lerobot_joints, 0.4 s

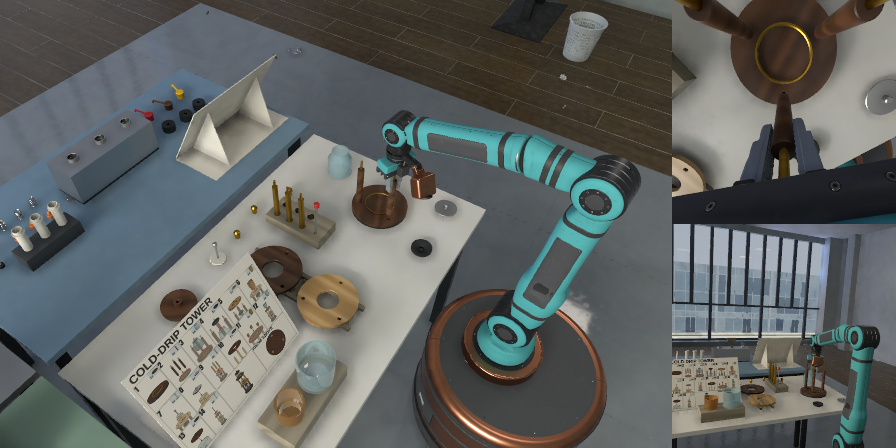R joints 4 -8 115 0 73 -163, 556 -37 173, 0 0 -100, -36 -93 0, 21. Base. Camera 39 1044 1340, 37 -55 -75, -82 -58 2
{"j1.pos": 4.3, "j2.pos": -8.4, "j3.pos": 115.4, "j4.pos": 0.0, "j5.pos": 73.2, "j6.pos": -163.2, "grip.pos": 19, "forward.pos": 0.0, "left.pos": 0.0, "turn_left.pos": 0.0}

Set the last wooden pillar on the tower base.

{"j1.pos": 4.3, "j2.pos": -8.4, "j3.pos": 116.0, "j4.pos": 0.0, "j5.pos": 72.1, "j6.pos": -163.2, "grip.pos": 9, "forward.pos": -0.1, "left.pos": -0.1, "turn_left.pos": 0.0}
